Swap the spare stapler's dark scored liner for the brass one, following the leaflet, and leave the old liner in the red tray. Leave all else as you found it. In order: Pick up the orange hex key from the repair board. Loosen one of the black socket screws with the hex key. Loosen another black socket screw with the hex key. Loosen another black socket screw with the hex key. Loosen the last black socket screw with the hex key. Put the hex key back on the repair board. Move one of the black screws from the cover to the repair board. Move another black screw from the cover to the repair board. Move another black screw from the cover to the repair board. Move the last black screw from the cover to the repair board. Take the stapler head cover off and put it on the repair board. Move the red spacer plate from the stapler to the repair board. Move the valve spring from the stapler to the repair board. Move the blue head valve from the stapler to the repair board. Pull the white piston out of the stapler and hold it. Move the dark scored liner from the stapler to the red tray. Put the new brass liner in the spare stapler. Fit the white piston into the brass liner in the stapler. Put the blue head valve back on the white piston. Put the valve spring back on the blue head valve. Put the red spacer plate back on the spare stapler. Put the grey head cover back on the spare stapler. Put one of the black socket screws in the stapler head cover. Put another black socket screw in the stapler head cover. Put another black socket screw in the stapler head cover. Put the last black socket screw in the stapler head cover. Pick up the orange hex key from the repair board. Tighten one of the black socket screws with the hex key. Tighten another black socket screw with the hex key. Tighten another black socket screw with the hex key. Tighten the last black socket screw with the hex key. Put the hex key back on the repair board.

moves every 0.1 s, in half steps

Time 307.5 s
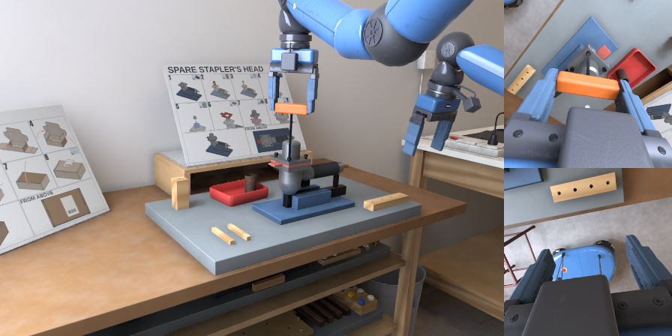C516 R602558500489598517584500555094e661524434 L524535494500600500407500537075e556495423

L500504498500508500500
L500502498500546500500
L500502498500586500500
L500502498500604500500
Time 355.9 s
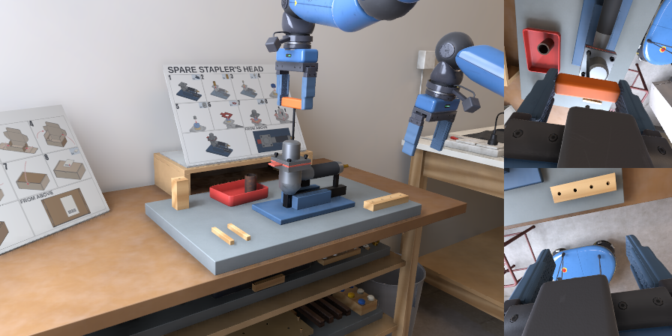C516 R602558500489598517584500555094e661524434 L527535511500600500568500426075e555478436

L502498498500396500500
L502498500500396500500
L500500500500394498500
L500500500500394498500
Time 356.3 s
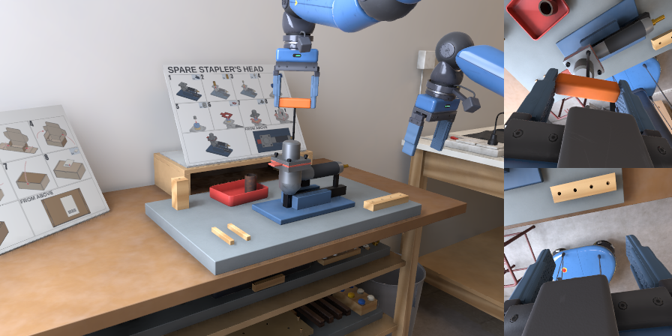C516 R602558500489598517584500555094e661524434 L528535511501600500600499498075e555478436

L500498500500396500500
L502498500500396500500
L502500498500396500500
L500500498500396500500
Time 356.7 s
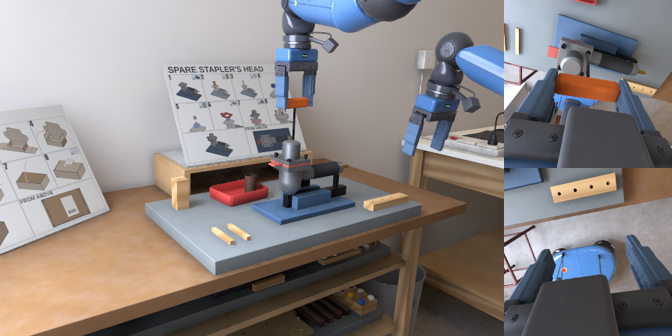C516 R602558500489598517584500555094e661524434 L528535511501600500570500571075e555478436

L500498500500394500500
L500498500500394500500
L502500500500396500500
L502500500500396500500
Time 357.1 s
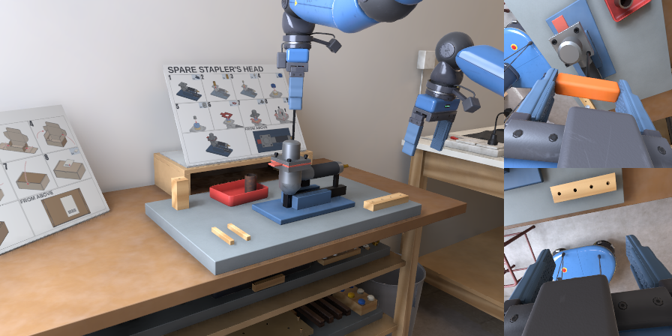C516 R602558500489598517584500555094e661524434 L528535511500600500496500600075e555478436

L500498500500394500500
L500498500500394500500
L500498500500396500500
L500500500500404500500
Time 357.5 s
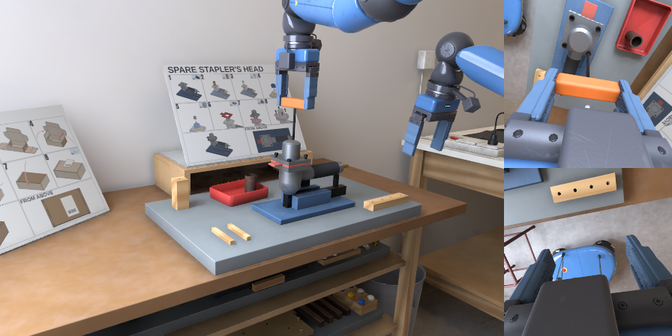C516 R602558500489598517584500555094e661524434 L528535511500600500425500566075e555478436

L500504500500440500500
L500506500500480502500
L500506500
L500508500
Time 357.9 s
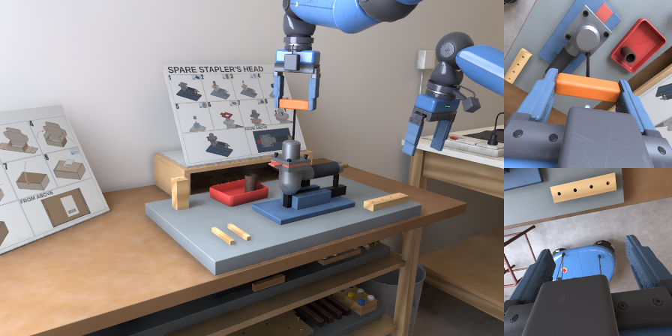C516 R602558500489598517584500555094e661524434 L528536511500600500410500543075e556478436

L500506498500500500500
hold
hold
L500502500500546500500
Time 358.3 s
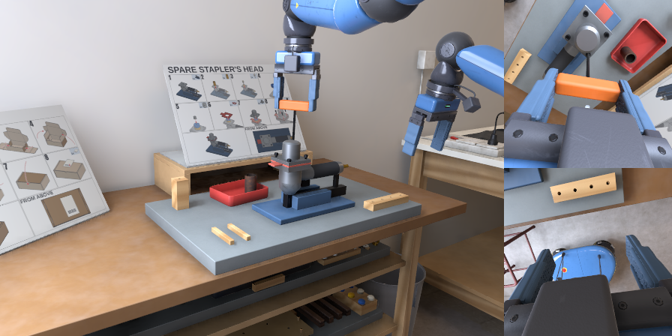C516 R602558500489598517584500555094e661524434 L528537511500600500410499543075e556479436

L500502500500592500500
L500502498500604500500
L500502498500606500500
L500502498500606500500
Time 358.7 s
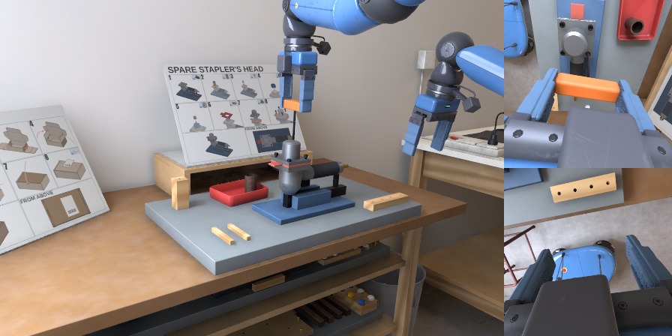C516 R602558500489598517584500555094e661524434 L528537511500600501464499593075e555479436

L500502500500604500500
L500502500500604500500
L500502500500606500500
L500502500500606500500
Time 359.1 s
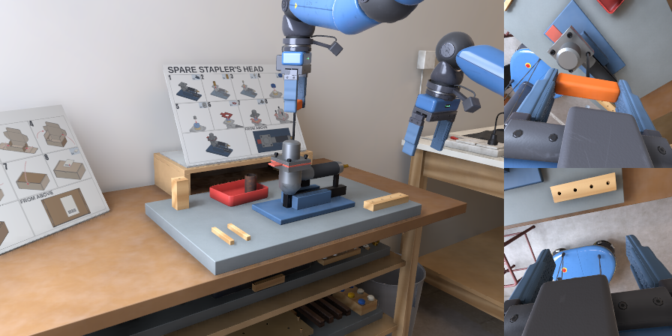C516 R602558500489598517584500555094e661524434 L528537511501600501543499590075e555479436

L500502500500604500500
L500502500500604502500
L500502500500606502500
L500502500500606500500
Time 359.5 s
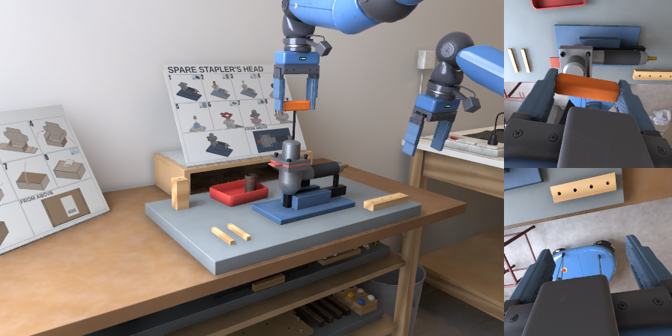C516 R602558500489598517584500555094e661524434 L528537511500600500595500531075e555479436

L498502500500604500500
L500502500500604500500
L500502500500604502500
L500502500500606502500
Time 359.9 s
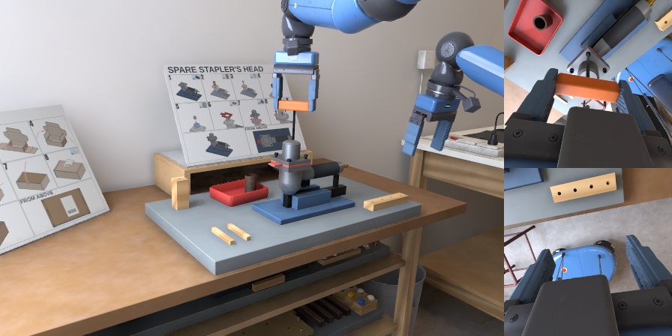C516 R602558500489598517584500555094e661524434 L528537511500600500588500452075e555478436

L500502500500606500500
L500502500498606500500
L500502500500604502500
L500502500500604500500
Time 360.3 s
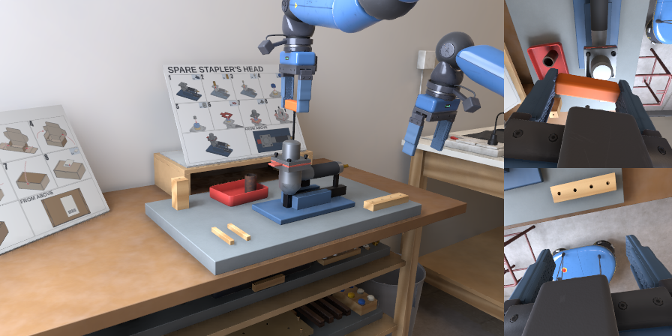C516 R602558500489598517584500555094e661524434 L528537511500600500525500403075e555478436

L500502500500604500500
L500502500500606500500
L500502500500606500500
L500502500500604500500
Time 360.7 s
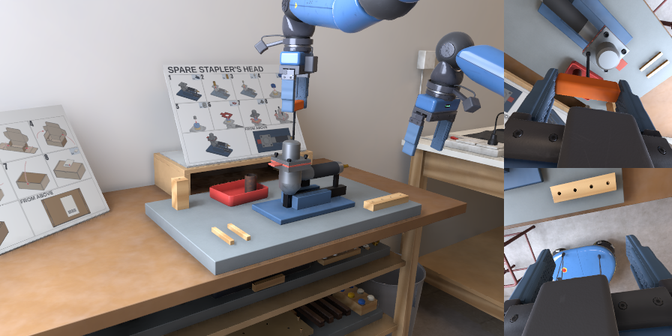C516 R602558500489598517584500555094e661524434 L528537511500600500447500415075e555478436

L500502500500596500500
L500496500500560500500
L500488498500512500500
L500488500500458500500
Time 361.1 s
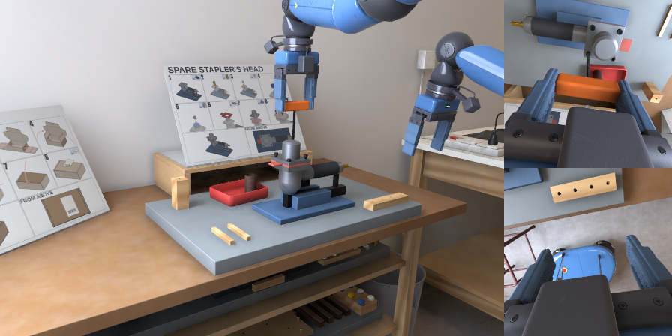C516 R602558500489598517584500555094e661524434 L528536511500600500415500447075e555478436

L500490500500414500500
L500496498500398500500
L500498498500396500500
L500500500500396500500
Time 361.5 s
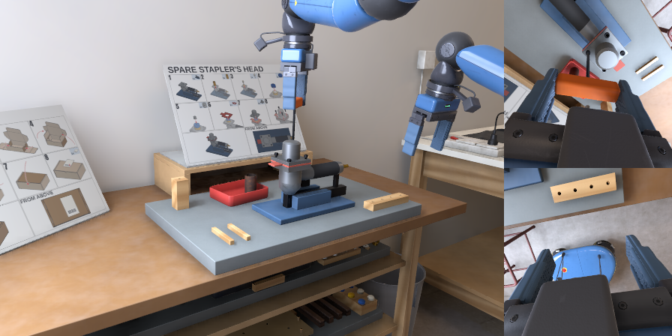C516 R602558500489598517584500555094e661524434 L527535511500600500473500404075e555478436

L500500500500396500500
L500500500500394500500
L500498498500394500500
L502498498500396500500
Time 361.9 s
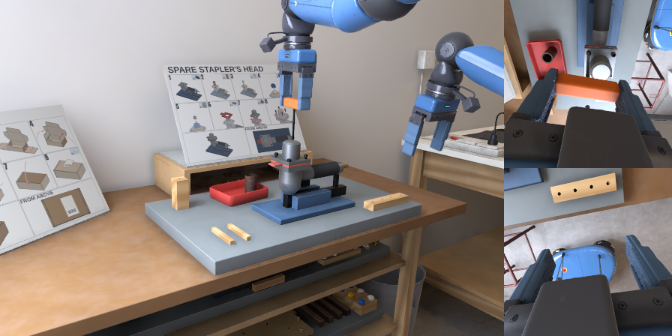C516 R602558500489598517584500555094e661524434 L527535511500600500551500414075e555478436

L502498498500396500500
L502500500500396500500
L500500500500394498500
L500498500500394498500
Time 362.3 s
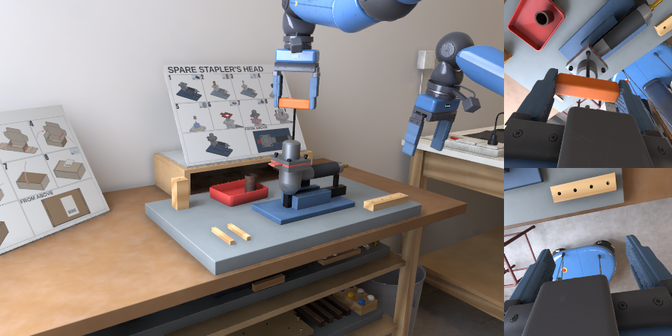C516 R602558500489598517584500555094e661524434 L528536511500600500598500478075e555478436

L500498500500396500500
L502498498500396500500
L502500498500396500500
L500500500500394500500
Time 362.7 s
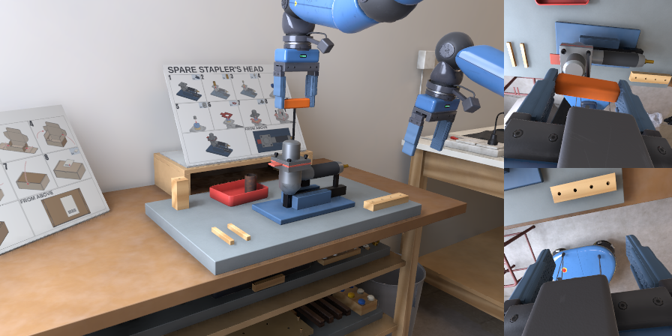C516 R602558500489598517584500555094e661524434 L528535511500600500583500556075e555478436

L500498500500394500500
L500498500500396500500
L502500500500396500500
L502500500500394500500
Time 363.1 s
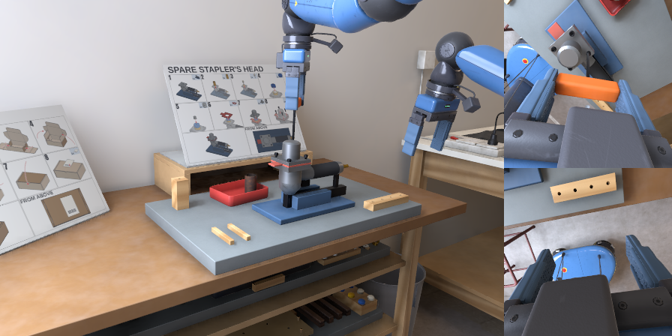C516 R602558500489598517584500555094e661524434 L528535511500600500516500599075e555478436

L500498500502394500500
L500498500502396500500
L500500500500396500500
L500500500500394500500
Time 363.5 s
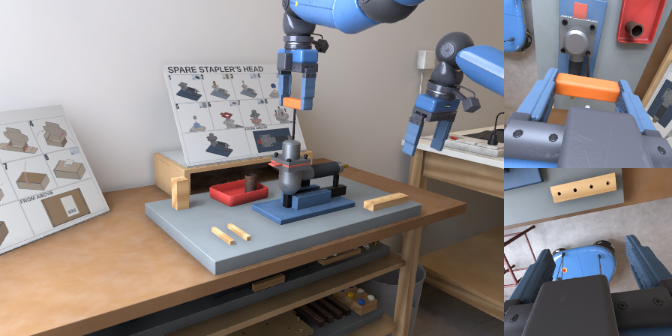C516 R602558500489598517584500555094e661524434 L528536511500600500439500579075e555479436

L500498500500402500500
L500502500500442500500
L500506500500482500500
L500508498500496500500
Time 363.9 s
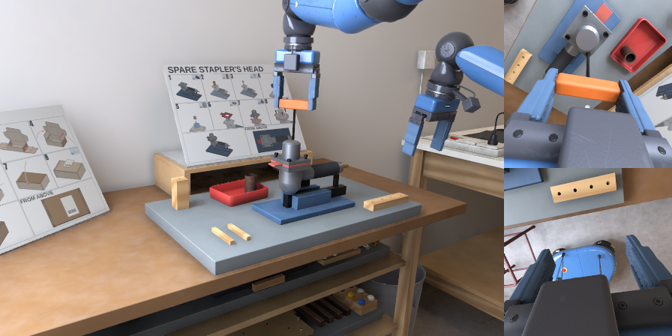C516 R602558500489598517584500555094e661524434 L528536511500600500410500544075e555478436

L500508498
hold
hold
L500502500500544500500
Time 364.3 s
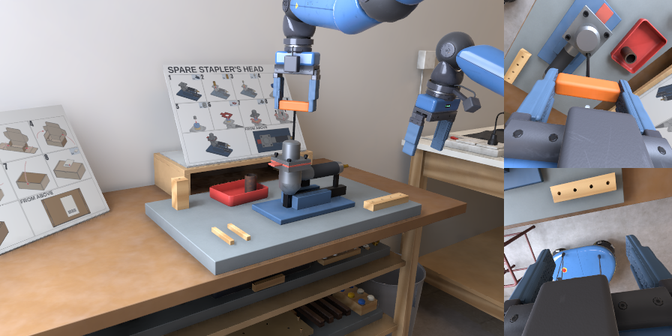C516 R602558500489598517584500555094e661524434 L528537511500600501410500543075e555478436

L500502500500588500500
L500502500500600500500
L500502498500602500500
L500502498500602500500
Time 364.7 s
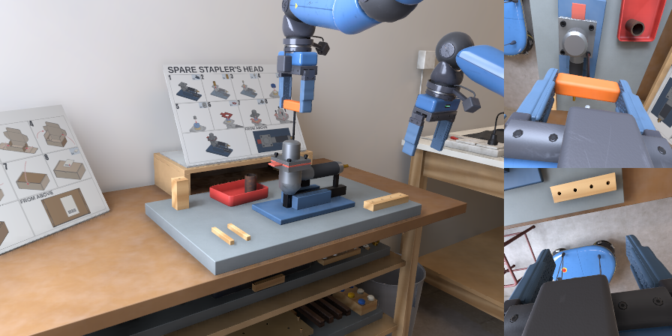C516 R602558500489598517584500555094e661524434 L528537511500600501460500592075e555479436

L500502498500602500500
L500502500500602502500
L500502500500600502500
L500502500500600500500
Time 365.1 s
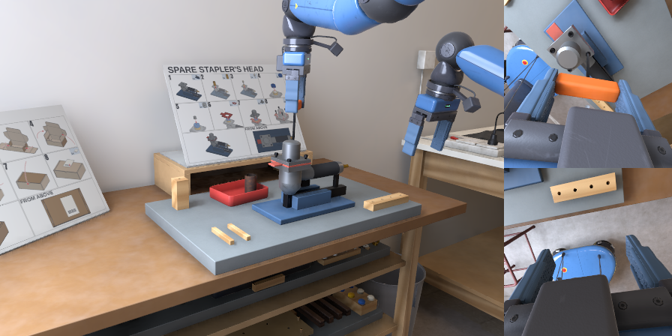C516 R602558500489598517584500555094e661524434 L528537511500600501537499593075e555479436

L500502500500600500500
L500502500500600500500
L500502500500600500500
L500502500500600500500
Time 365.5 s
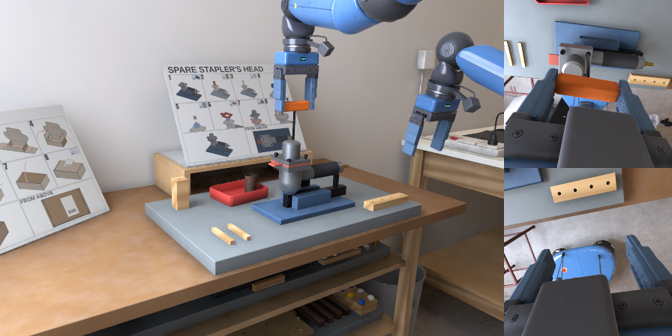C516 R602558500489598517584500555094e661524434 L528537511501600500591499540075e555478436

L500502500500600502500
L500502500500600502500
L500502500500602500500
L498502500500602500500
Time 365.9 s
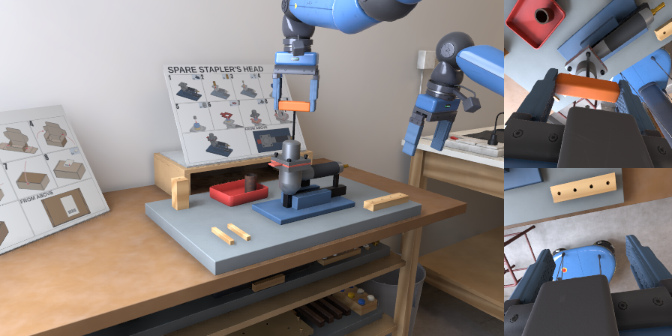C516 R602558500489598517584500555094e661524434 L528537511500600500593500464075e555478436

L500502500500600500500
L500502500500600502500
L500502500500600502500
L500502500500600500500
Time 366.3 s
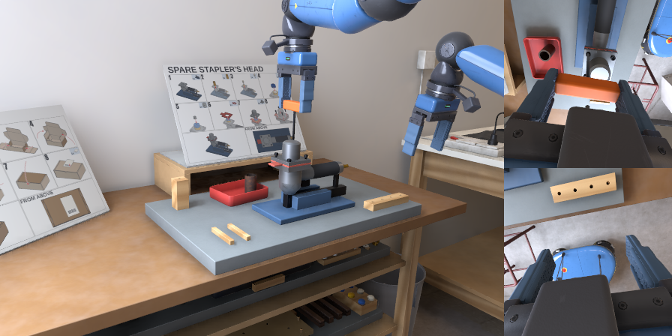C516 R602558500489598517584500555094e661524434 L528537511500600500541500409075e555478436

L500502500500600500500
L500502500500600500500
L500502500500596502500
L500502500500580502500
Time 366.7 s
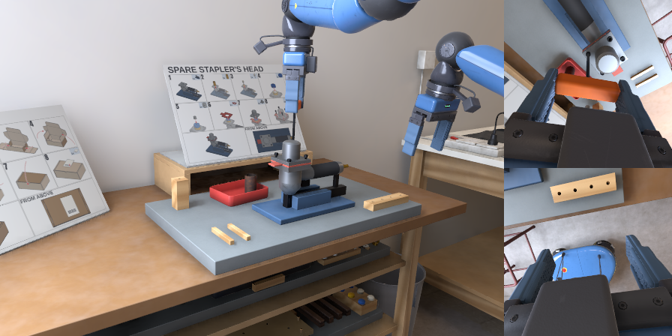C516 R602558500489598517584500555094e661524434 L528537511500600500466500406075e555478436

L500502500500562500500
L500502500500554500500
L500502500500552500500
L500502500500552500500
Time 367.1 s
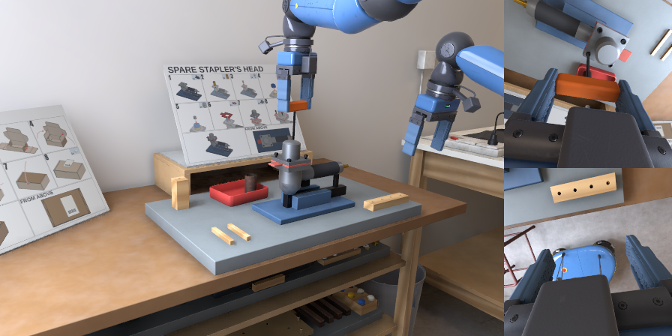C516 R602558500489598517584500555094e661524434 L528537511500600500428500430075e555478436

L500502500500548500500
L500502500500530500500
hold
hold
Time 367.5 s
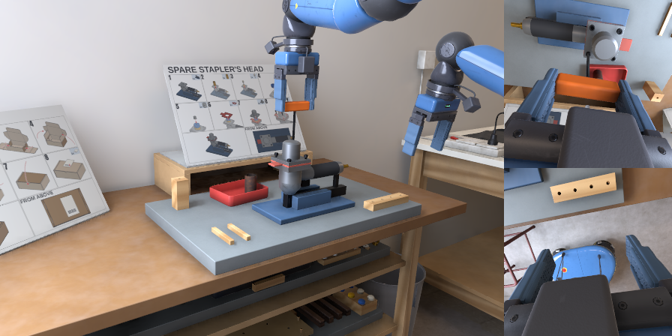C516 R602558500489598517584500555094e661524434 L528537511500600500414500449075e555478436

L500500500500492500500
L500498500500486500500
L500492500500490500500
L500488500500488500500
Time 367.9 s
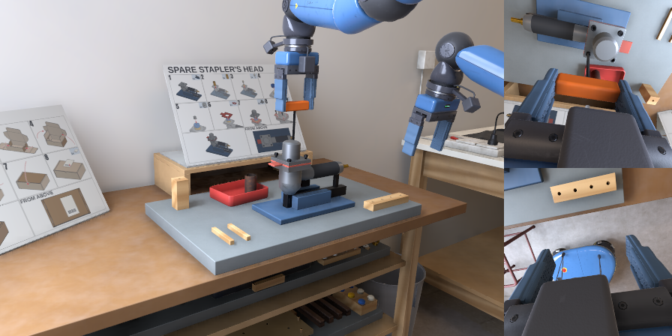C516 R602558500489598517584500555094e661524434 L528537511500600500417500444075e555478436

L500490500500454500500
L500496500500416500500
L500498498500400500500
L500498498500398500500
